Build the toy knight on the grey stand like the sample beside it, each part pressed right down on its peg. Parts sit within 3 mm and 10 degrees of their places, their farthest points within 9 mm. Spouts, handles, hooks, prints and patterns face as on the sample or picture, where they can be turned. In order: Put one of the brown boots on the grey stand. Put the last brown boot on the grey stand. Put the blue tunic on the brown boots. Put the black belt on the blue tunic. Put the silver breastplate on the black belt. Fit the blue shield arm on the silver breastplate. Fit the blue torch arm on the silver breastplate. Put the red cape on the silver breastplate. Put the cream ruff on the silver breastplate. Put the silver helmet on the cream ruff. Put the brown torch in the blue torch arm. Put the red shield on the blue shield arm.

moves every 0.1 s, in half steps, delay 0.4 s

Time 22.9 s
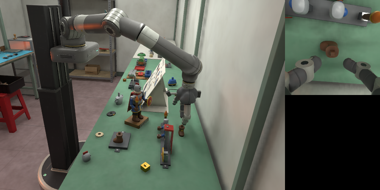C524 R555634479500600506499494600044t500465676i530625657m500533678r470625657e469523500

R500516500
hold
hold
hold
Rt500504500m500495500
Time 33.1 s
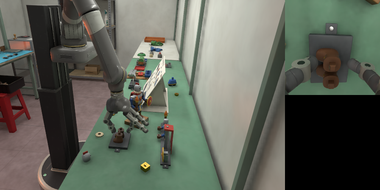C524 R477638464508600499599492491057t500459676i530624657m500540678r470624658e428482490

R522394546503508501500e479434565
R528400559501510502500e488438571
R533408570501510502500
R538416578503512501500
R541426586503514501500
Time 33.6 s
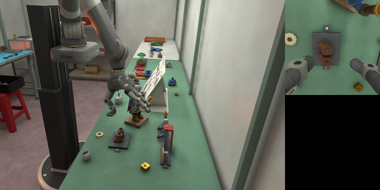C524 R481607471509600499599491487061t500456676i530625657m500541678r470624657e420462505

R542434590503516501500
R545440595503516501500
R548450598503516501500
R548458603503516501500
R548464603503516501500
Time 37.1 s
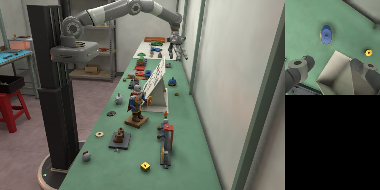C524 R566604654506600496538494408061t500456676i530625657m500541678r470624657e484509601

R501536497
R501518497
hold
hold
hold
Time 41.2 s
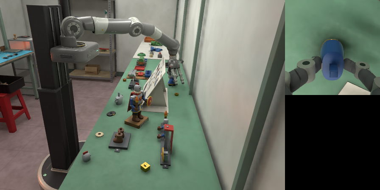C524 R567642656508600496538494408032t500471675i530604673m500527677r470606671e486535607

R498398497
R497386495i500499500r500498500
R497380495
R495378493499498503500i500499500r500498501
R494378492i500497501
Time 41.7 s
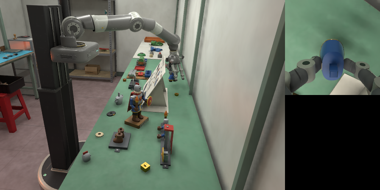C524 R567627656508600496538494408032t500471675i530600675m500527677r470597675e486521603

R494380487498498501500e485440481
R493380483e481440476
R490380478501496502500e479438480
R484384470499494503500e474436476
R480390460498494501500
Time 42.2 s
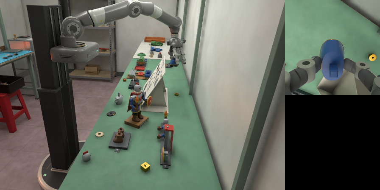C524 R565591654508600496539494408032t500471675i530597676m500527677r470595676e482500599

R476412446498492501500
R469436434499490503500
R463464417501488502500
R456482404501484502500
R452490395498482501500
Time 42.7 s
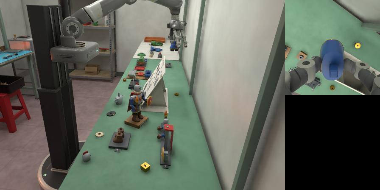C524 R561561644508600497544493410032t500471675i530596676m500527677r470595676e474480590

R450490391498484501500
R450492391499484503500e443448430
R449494390499482503500e442454436
R451496388499482503500e435458447
R450496391498484501500e435464457
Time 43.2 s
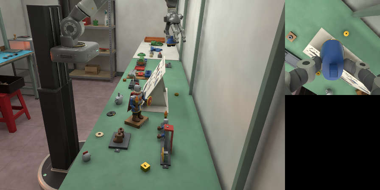C524 R550555620509600498556493417032t500471675i530596676m500527677r470595676e460461570

R450498391498484501500
R450500391501482502500
R451502388501484502500
R451504388498484501500
R450506391498482501500
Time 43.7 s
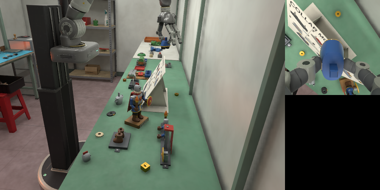C524 R536554590509600499569493428032t500471675i530596676m500527677r470595676e442449556

R448508392499482503500
R450512391498484501500
R452516390498484501500
R451518393498482501500
R451520393498482501500
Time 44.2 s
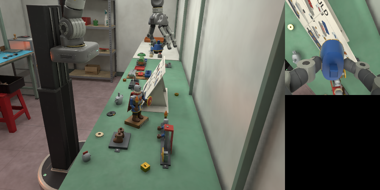C524 R522555559509600501580493441032t500471675i530596676m500527677r470595676e426443552

R451524393500484500500
R451528393501484502500e491504465
R452534395498484501500e495508457
R453538396498484501500
R453544399498484501500
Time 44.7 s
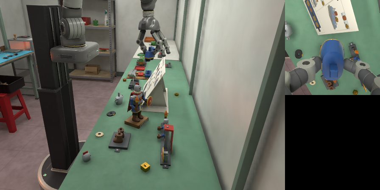C524 R507561526508600502589493456032t500471675i530596676m500527677r470595676e419442548

R454548401498484501500
R455556402500484500500
R457562406499486498500
R459570412497488499500
R463574417498488501500
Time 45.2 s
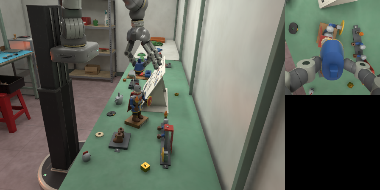C524 R494572497507600504595494471032t500471675i530596676m500527677r470595676e419446534

R466582422498488501500
R467590426497488499500e501554420
R472594437499490498500e500558422
R477596448499492498500
R485592464497494499500
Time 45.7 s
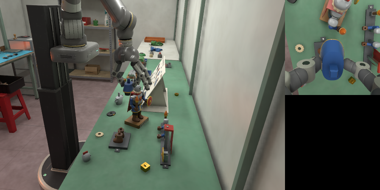C524 R482593472506600505598494484032t500471675i530596676m500527677r470595676e421456513

R492580481
R498556494
R500536500
R501516502
hold
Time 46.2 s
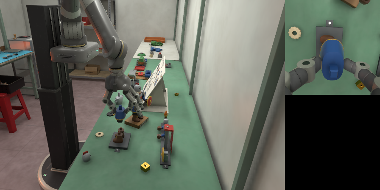C524 R477616460507600506599494491032t500471675i530596676m500527677r470595676e424473495

R500498500
R500498500
hold
R500502500
R500508500
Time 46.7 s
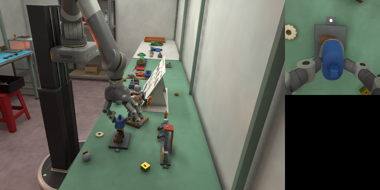C524 R477623459507600505599494490032t500471675i530596676m500527677r470595676e425476494

R500510500
R500508500500498500500
R500508500
R500508500
R500510500
R500510500
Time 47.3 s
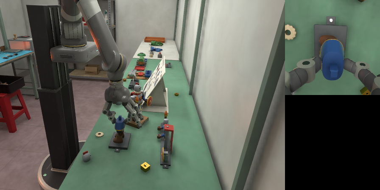C524 R477625459507600505599494491032t500471675i530596676m500527677r470595676e426477493

R500510500
R500512500
R499512498
R500512500
hold
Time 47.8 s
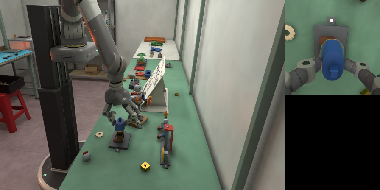C524 R477627459507600505599494491032t500471675i530596676m500527677r470595676e426478492

R500506500
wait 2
R500502500t500519493m500470488
R500500500t500499500m500499500
R500500500t500498500m500501500
Rt500498500m500502500
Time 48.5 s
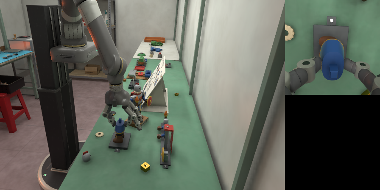C524 R477628459507600505599494491033t500471675i530596676m500527678r470595676e427479491

Rt500497500m500503500
Rt500493500i500508496m500507500r500508496
Rt500491500i500517491m500508500r500517491
Rt500494500i500520488m500506500r500519489
Ri500516489r500516489
Ri500512491r500512491
R500498500t500500501i500509492r500511491
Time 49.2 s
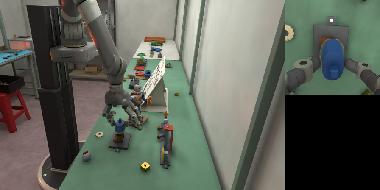C524 R477628459507600505599494491050t500463675i530607670m500536678r470606671e427479491

R500490500i500506495e497492499
R500476500e499476498
R500460500r500502498e500460500
R500450500i500505496e499452503
R498448501r500501499e498452504
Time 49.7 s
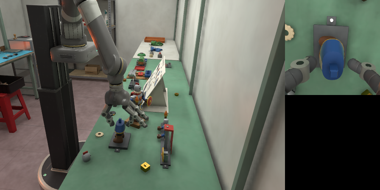C524 R477627459507600505599494491053t500461676i530621660m500537678r470622659e426478491

R500452500i500503497e497456502
R500462500e500462500
R500466500e502464499
R500470500e502468496
R500482500e504478495
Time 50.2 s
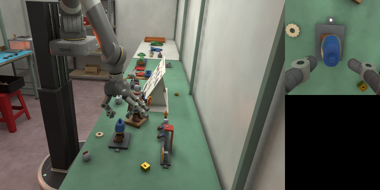C524 R477613459507600505599494491053t500461676i530625657m500537678r470624657e426466492

Re502492496
hold
hold
hold
hold
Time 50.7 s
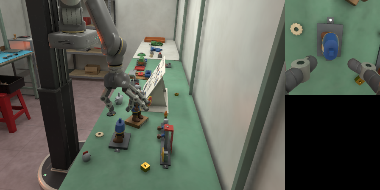C524 R476608459507600505599494491053t500461676i530625657m500537678r470624657e427459491

Rt500496502m500504502
Rt500480505m500519504
Rt500465504m500538503
Rt500454499m500546499
Rt500465497m500536496
hold
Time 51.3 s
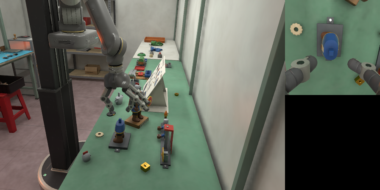C524 R477608459507600505599494491063t500456678i530625657m500542680r470624657e426459491

Rt500487496
hold
Rt500497498m500499500
R497492502500498500500t500508499m500490500
R495480506500494500500t500511500m500489500
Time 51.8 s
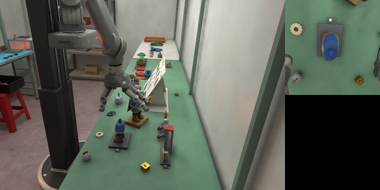C524 R476608459507600505599494491152t500412678i530625657m500590678r470624657e426459491

R486474515500482500500t500511499m500490499
R472478524498468501500t500509499m500490499
R460488534498454501500t500507499m500489499
R453498542499444503500t500506500m500488500
R451506545499440503500t500506500m500488500
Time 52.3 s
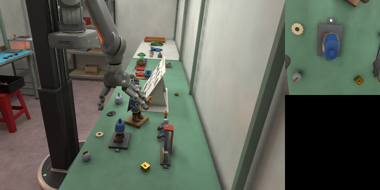C524 R476605460507600505600494495139t500417677i530625657m500580679r470624657e424456493

R455510548498440501500t500507500m500487500
R459512550498438501500t500508500m500488500
R462512550498438501500t500508499m500488500
R466514552498440501500t500508500m500487498
R469518555500438500500t500509500m500488494
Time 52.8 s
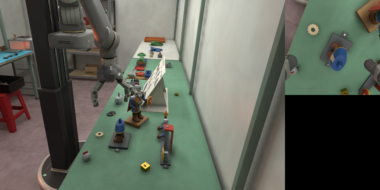C524 R464604471503600505590495544113t500427676i530625657m500563678r470624657e417451495

R477518555500438500500t500509500m500488488
R482520556498438501500t500510500m500494493
R487522559498438501500t500510500m500496493
R493522561498438501500t500510499m500498495
R498522557497444499500t500511492e559502523
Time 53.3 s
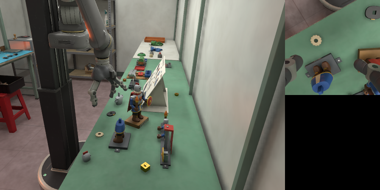C524 R453609487499600504543496590079t500440676i530625657m500542672r470624657e417449497

R502522552499448498500t500512488
R504520548500452500500t500510491m500498499e561508526
R506518544500460500500t500510501i500496504m500487496r500496503e552510520
R507518542500464500500t500498502i500500501m500500499r500501500e527516501
R505520540500464500500t500500495m500503500e504524478
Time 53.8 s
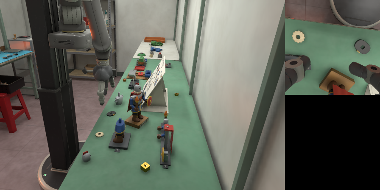C524 R452615503498600502486498599058t500455671i530625657m500537663r470624657e432449502

R509526545499456498500t500499492m500507502e502534467
R516534555501446497500i500501499e516548467
R519554557501448497500e532572461
R518574551499454498500
R512582535499468498500i500502498
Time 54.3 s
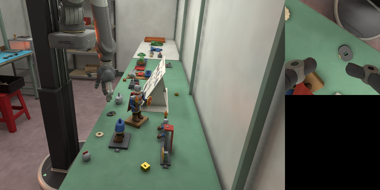C524 R453621515498600500449499586051t500462664i530624658m500536662r470625656e439455501

R508578519501482497500
R503560508501492497500
R499538503
R498520501500500500500
hold
